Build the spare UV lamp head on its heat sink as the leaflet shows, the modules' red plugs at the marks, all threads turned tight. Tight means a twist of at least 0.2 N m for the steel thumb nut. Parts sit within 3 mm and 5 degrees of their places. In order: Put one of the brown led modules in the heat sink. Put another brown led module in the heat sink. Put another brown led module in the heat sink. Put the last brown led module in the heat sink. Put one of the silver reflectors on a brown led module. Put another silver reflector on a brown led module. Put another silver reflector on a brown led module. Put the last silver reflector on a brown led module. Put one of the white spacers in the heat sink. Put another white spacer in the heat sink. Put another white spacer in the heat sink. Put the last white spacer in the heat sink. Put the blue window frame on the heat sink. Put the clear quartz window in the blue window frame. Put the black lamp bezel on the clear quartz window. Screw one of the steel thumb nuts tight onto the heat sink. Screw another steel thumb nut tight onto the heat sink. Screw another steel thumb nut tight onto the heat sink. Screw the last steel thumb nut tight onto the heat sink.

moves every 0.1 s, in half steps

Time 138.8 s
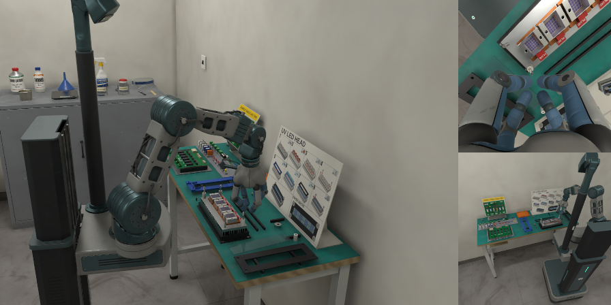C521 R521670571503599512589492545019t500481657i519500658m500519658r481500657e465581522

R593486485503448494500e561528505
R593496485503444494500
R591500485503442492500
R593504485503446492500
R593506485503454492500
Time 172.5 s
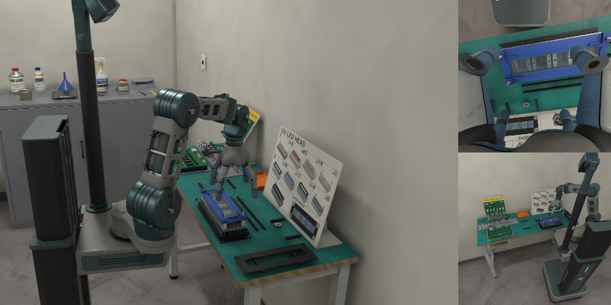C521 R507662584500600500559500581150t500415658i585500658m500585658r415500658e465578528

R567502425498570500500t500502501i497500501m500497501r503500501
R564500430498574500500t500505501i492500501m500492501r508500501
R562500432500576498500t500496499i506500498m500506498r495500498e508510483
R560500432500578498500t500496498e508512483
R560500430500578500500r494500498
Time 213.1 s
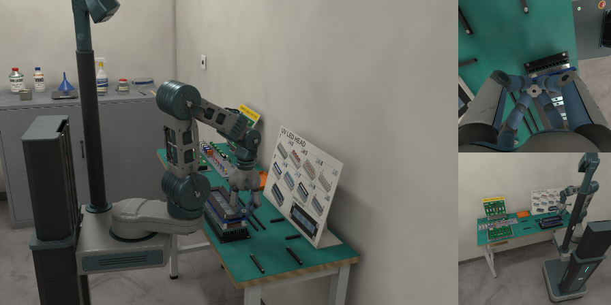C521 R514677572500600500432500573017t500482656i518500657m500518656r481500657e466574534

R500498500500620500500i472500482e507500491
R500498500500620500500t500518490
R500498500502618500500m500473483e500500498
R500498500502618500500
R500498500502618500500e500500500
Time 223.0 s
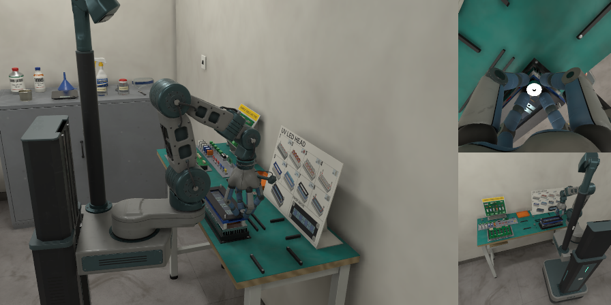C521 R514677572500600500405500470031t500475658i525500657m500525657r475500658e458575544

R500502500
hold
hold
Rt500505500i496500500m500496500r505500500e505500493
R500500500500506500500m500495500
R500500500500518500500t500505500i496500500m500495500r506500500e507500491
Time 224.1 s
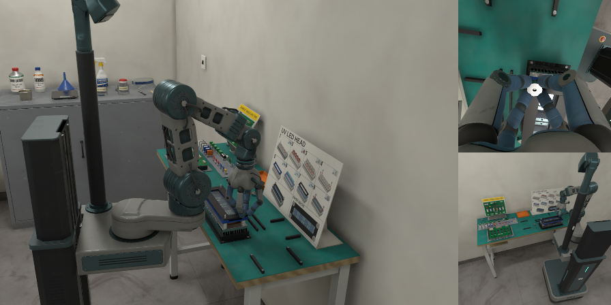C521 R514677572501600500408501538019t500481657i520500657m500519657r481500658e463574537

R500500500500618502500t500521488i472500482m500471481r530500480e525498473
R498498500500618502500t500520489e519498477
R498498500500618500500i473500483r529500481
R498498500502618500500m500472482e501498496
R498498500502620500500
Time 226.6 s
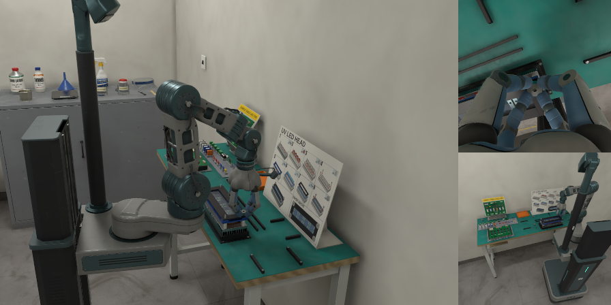C521 R514677572500600500429500429017t500481657i519500656m500518657r483500657e465574535

R502498500500516500500e483502522
R500498500500516500500e479502525
R500498500500514498500e479502525
R500498500500514498500e481504525
R502498500500516500500e483504526
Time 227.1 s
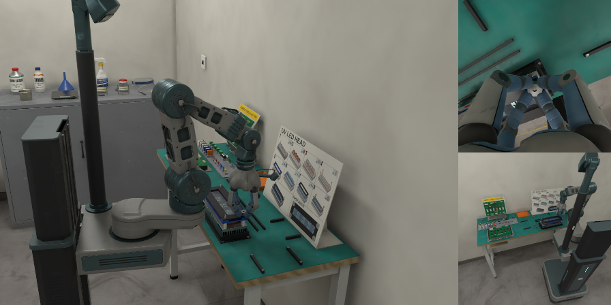C521 R514677572500600500420500440017t500481657i519500656m500518657r482500657e460574542

R502498500500516500500e483504528
R502498500498516498500e483502528
R502496502498514498500e487500528
R504496501500514500500e490500529
R504496500500516500500e488500532
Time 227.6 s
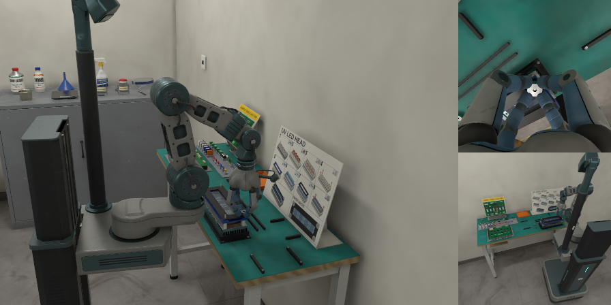C521 R514677572499600500413499451017t500482657i519500656m500518657r482500657e457575549

R504496501500516498500e484500546
R504496501500516498500t500519490e477500571
R500498500500512498500e475500576
R500498498
R500498498498502498500
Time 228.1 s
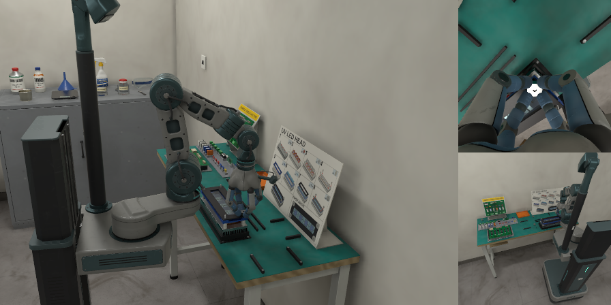C521 R514677572500600500408500461017t500481657i519500656m500518657r482500657e453575563

hold
hold
R500498498500500500500
R500498498500498500500t500512494i481500490m500481489r520500489
R500498498500494500500t500503499i495500498m500495498r505500498e497500506
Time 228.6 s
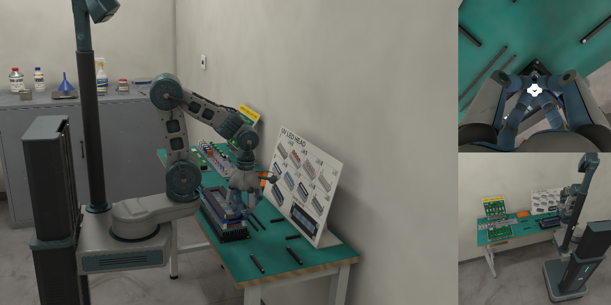C521 R514677572500600500408500461018t500481657i519500656m500518657r482500657e453575563

R500498498500476500500t500498500i502500500m500502500r498500500e496500515
R500498500498434500500t500497500i504500500m500503500r497500500e497498525
R500500500498398500500t500497499m500503499r497500499e496496535
R500500500500382500500m500502500e497496539
R500500500500380500500t500499500i500500499e499496538
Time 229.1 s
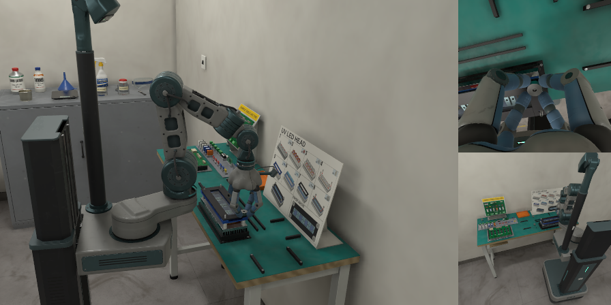C521 R514677572500600500450500413026t500477656i523500657m500522657r478500657e453574570

R500500500500380498500t500499500i501500500m500502500r498500500e499496538
R498500500498380498500t500499501r498500501e500496530
R500500500498378500500t500499501i502500501m500502501r498500501e500498520
R502500498498380500500t500499501r498500501
R500500500500380500500t500499500e500500502
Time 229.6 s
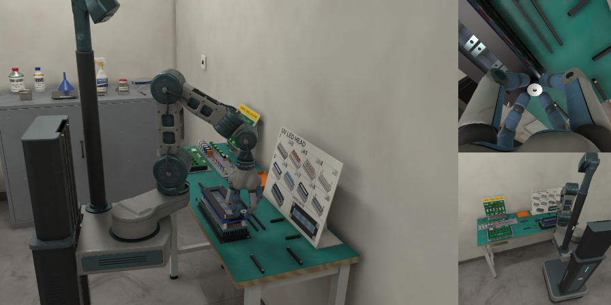C521 R514677572500600500554500416029t500476657i524500657m500524657r476500657e453574576

R498500500500380500500
R500500500498380500500e500500502
R502500500498380500500
R500500500500380500500e502500500
R500500500500380500500
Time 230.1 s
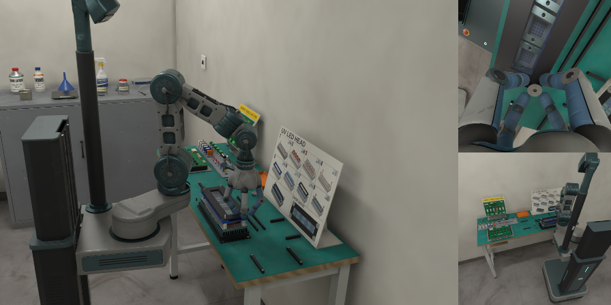C521 R514677572500600500599500510030t500475657i524500657m500525658r475500658e453574576

R500500500498380500500e500500500
R500500500498380500500e501500506
R500500500500380500500
R500500500500380500500e500500502
R500500498498380500500
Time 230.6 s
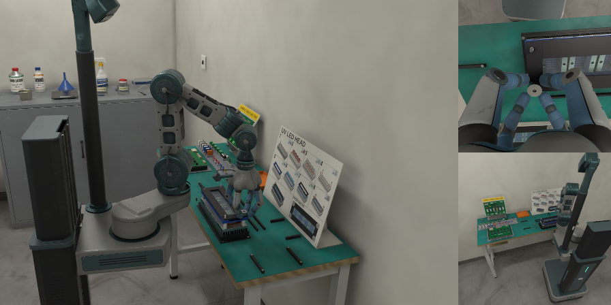C521 R514677572500600501536499593030t500475657i524500657m500525658r475500658e453574576

R498500500498380500500e500500502
R500500500498380500500
R500500500500380500500e500500500
R500500500500380500500m500501500
R500500500500386500500e500500498
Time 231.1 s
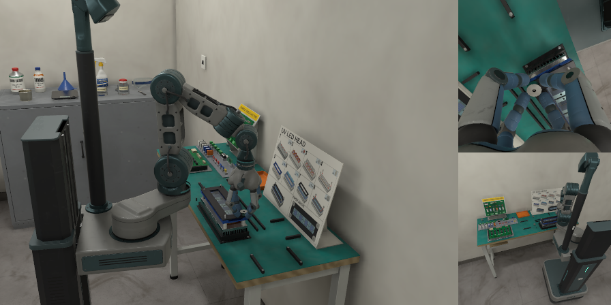C521 R514677572500600500434500575030t500475657i524500657m500524658r475500658e453574576

R500500500498400500500
R500500500500414500500
R500500500500428500500m500501500e497502474
R502500500500452500500e498502466
R500500498500474500500e498502466
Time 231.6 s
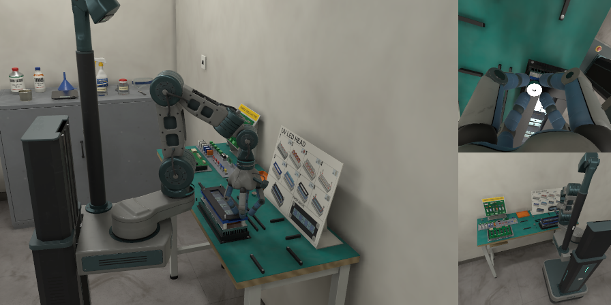C521 R514677572500600500401500512031t500475657i524500657m500525658r475500658e453574571

R498500500500486500500e498502468
R500500500500488500500e500502470
R500500500500488500500e503502471
R500500500502486500500m500499500e503502471
R500500500502486500500e505502471
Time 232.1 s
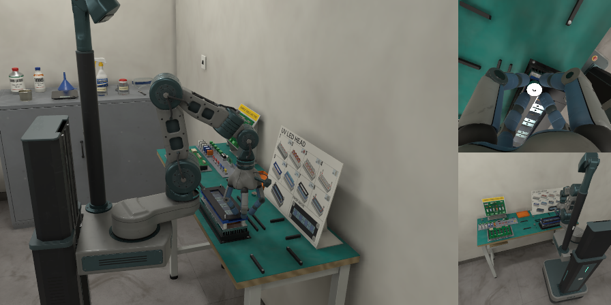C521 R514677572500600500400500499031t500475657i524500657m500526658r475500658e453575563

R502500500500486500500e507502473
R502498500500488500500e509500473
R502498502500488502500e512500466
R504500501500486500500e523500443
R502502500502486500500e530500418
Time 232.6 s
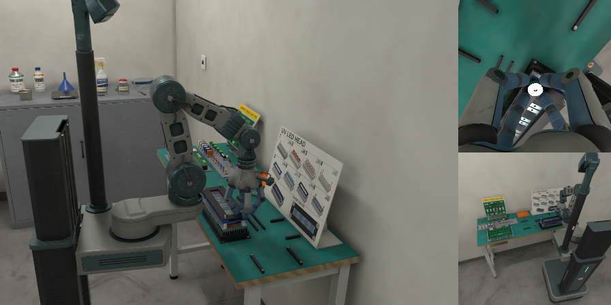C521 R514677572500600499401500486031t500475657i524500657m500525658r475500658e456575553

R496502497502486500500e525498426
R494500497502486500500
R496500502500486500500e508500481
R500500502500486500500
R500500498500486500500m500501500
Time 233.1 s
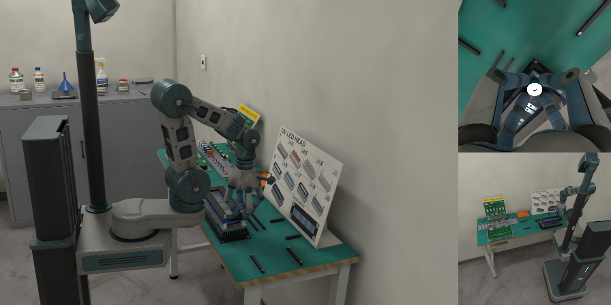C521 R514677572500600499403500474030t500475657i524500657m500525658r475500658e459575542

R500500500500490500500
hold
hold
hold
R500500500500502500500t500504500i496500500m500495500r505500500e507498491
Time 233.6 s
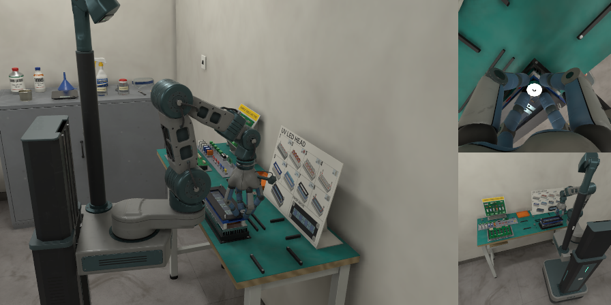C521 R514677572500600499405500470031t500475657i524500657m500525658r475500658e459575542

R500500500500506500500e509498489
R500500498502518500500t500505500m500495500r505500500e507500489
R500500500502536500500t500502500i496500500m500495500r505500500e507500491
R500500500500568500500t500499500i501500500m500495500r500500499e512498486
R500500500500596502500t500505498i494500498m500494497r507500497e518498480
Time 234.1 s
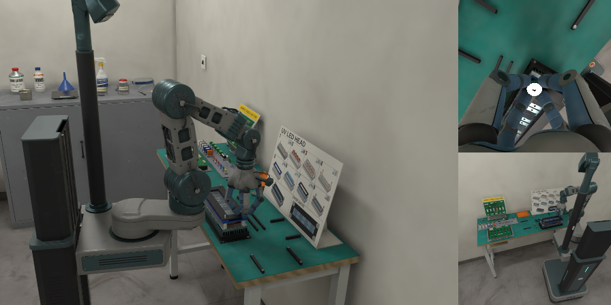C521 R514677572500600500400500498023t500478658i522500658m500520658r479500658e462574539

R502502500500610500500t500513494i482500491m500483490r519500490e521498475
R502502500500612500500t500520489i472500484m500473483r529500483e521498475
R500500498502612500500t500521488i471500482m500471481r531500481e519496477
R500498498502614500500t500520489m500472482r530500481e514498482
R500498500502614500500t500519490i473500483
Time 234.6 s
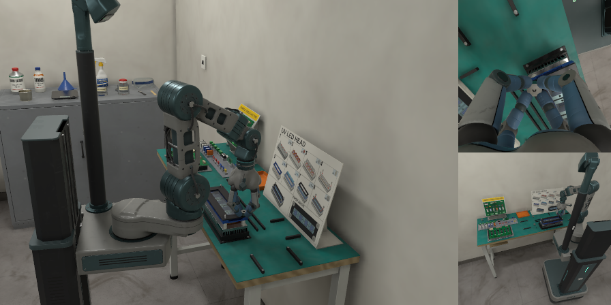C521 R514677572500600500445500584018t500481656i518500656m500518657r481500657e466573533

R500498500500612500500e502502498
R500498500500612502500
R500498498502612502500e502500498
R500498500500614500500
R500498500500614500500e500500498
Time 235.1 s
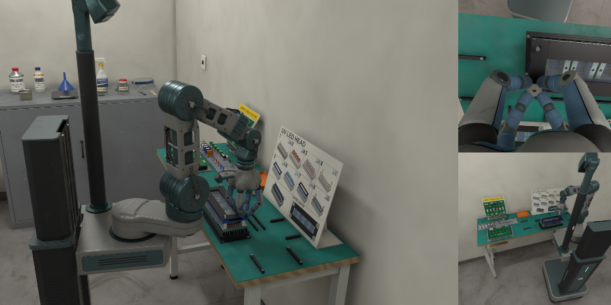C521 R514677572500600500543500590018t500481656i519500656m500518657r482500657e467574533

R498498500500614500500
R498498500502612500500e500500498
R498498500500612500500
R500498500502612500500e500500500
R500498500502614500500e501500496
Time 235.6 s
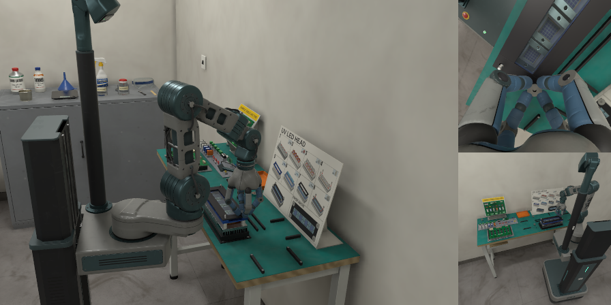C521 R514677572500600499600500510017t500482656i518500656m500518657r482500657e466574534

R500498500502614500500
R500498500500614502500e500500498
R500498500500614502500
R500498500502614500500e498500498
R500498500500614498500e500498496
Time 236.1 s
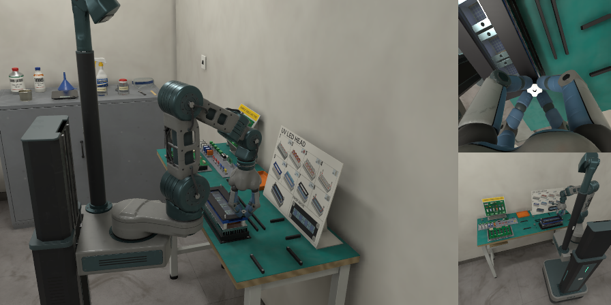C521 R514677572500600500560500420017t500482656i518500656m500518657r482500657e466574534

R500498500500614500500
R500498500500616500500e500500498
R500498500500616500500
R500498500502612500500
R500498500500596500500
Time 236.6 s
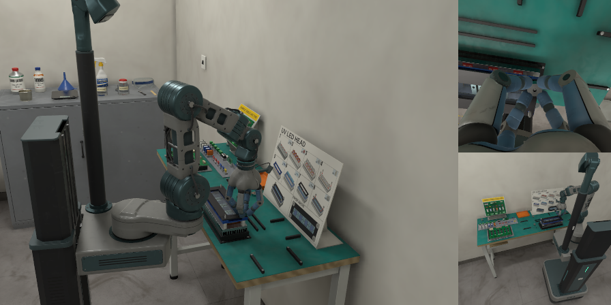C521 R514677572500600500465500406018t500482656i519500656m500519657r482500657e466574534

R500498500500576500500t500517491m499470481
R500500496500554500500
R500500496500536500500t500514492i470500481m499466478
R500500498500520500500i471500482m499468479
R500500500500512500500e491502507
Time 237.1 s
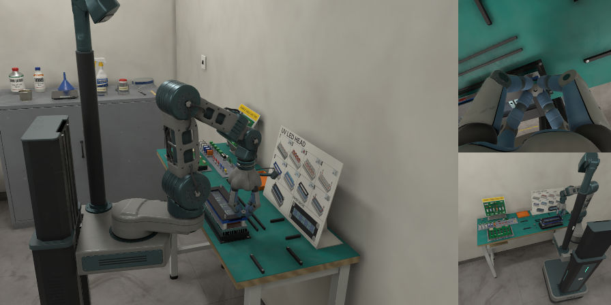C521 R514677572500600500428500430017t500483656i519500656m500519657r483500656e465574536

hold
hold
hold
R500498500500496500500t500508496i485500492m500484491r515500492
R502498500500484500500t500501500i501500500m500501500r501500500
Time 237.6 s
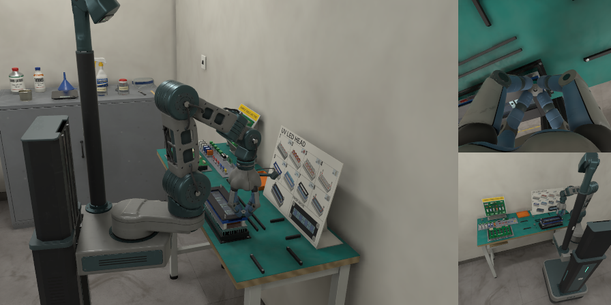C521 R514677572500600500428500431018t500482656i519500656m500519657r483500656e464574536

R502500500500444500500t500498500i502500500m500502500r498500500
R500500500500404500500t500496500i504500500m500504500r496500500
R500500498500382500500
R500500498500378498500r499500499
R500500500500380498500i500500499
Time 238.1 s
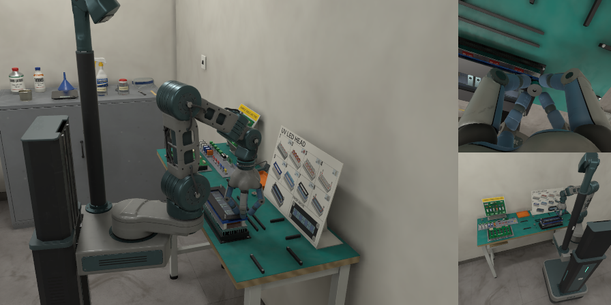C521 R514677572500600500502500400026t500478656i524500657m500524657r478500657e465574534

R500500500500380500500t500499500i501500500m500501500r498500500
R500500500500378500500t500498501r497500501
R500500500500378500500i501500501
R500500500500380500500t500498501i501500501m500501500
R500500502500388500500r499500500
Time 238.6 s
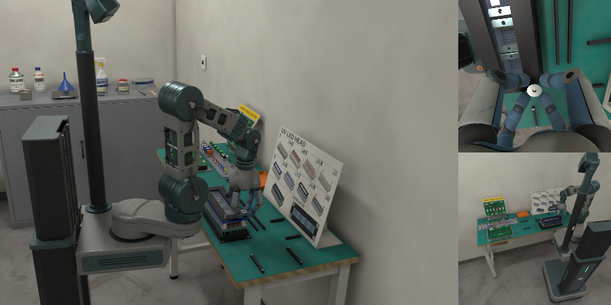C521 R514677572500600500590500456029t500476657i525500657m500525657r476500657e467574532

R500500500500428500500r499500500
R500500500498472500500t500499500i501500500
hold
hold
hold
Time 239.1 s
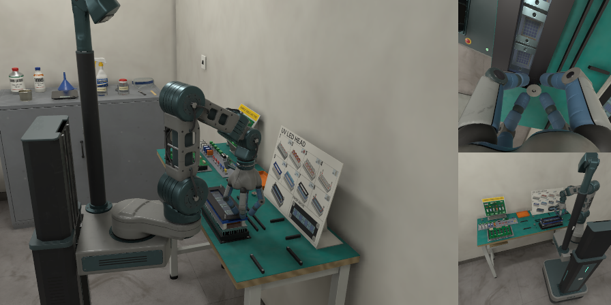C521 R514677572500600499599500488031t500475657i526500657m500525657r475500657e468574532

R500498500500502500500t500504500i496500500m500496500r505500500
R500500500500506500500
R500500500502518500500t500504500i496500500m500496500r505500500
R500500498502536500500t500504500i496500500m500496500r502500500
R500500500500572500500t500504500i496500500m500496500r499500500e500498500
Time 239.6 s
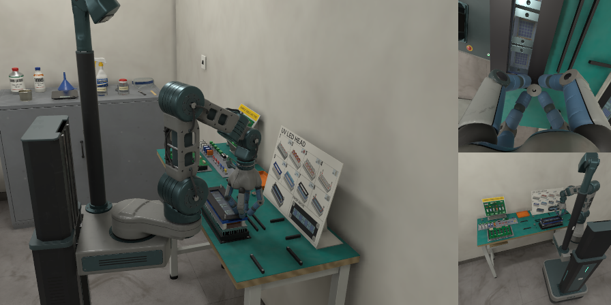C521 R514677572500600500597500474023t500479657i521500657m500521657r479500658e467574532

R500500500500604500500t500499500i496500500m500501500
R500500500500618500500t500504498i494500498m500493497r509500497
R498500500500620500500t500512494i484500491m500481490r520500490
R500500500500622500500t500519490i474500483m500472483r529500483
R500500500500622500500t500519489i471500481m500470481r531500481e500500500
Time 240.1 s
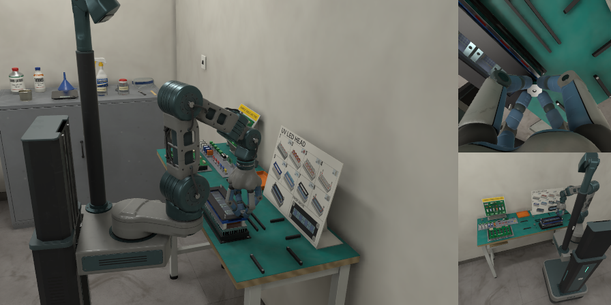C521 R514677572500600500528500404019t500482656i517500656m500520657r479500658e466574534

R498500500500622500500i473500483r532500480
R498498500502618500500t500516491m500469481
R498498500502598500500m500470481r530500481
R500500500500576500500
R496500499500552500500
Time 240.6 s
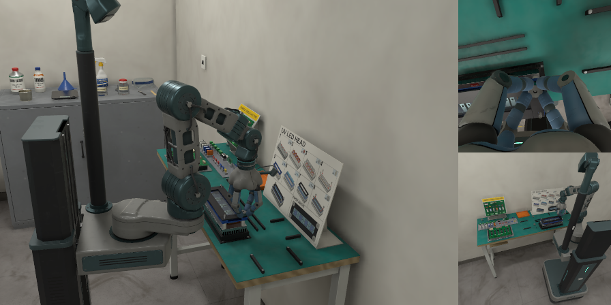C521 R514677572500600500440500420018t500485655i517500656m500522658r481500657e465574535

R496500499500534500500t500514493i473501483m500466479r530501481
R496500499500520500500i472501482m500467479r529501482
R498500500500510500500e493500509
R498500500500504500500t500515492i472501483r529501482
Ri472501483r529501482
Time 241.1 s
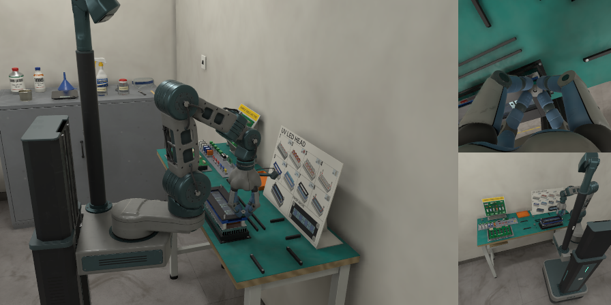C521 R514677572501600500427501432017t500483656i518500656m500520657r482500657e463574536

Ri472502483r529502482
Ri472502482r529502482
Ri472502482r529502482
R498500500500498502500t500508496i485501492m500483491r515501492
R498500500500492502500t500501500i500500501m500501500r499500500
R500500500500466500500t500498500i502500500m500502500r498500500
R498500500498422500500t500496500i504500500m500504500r496500500
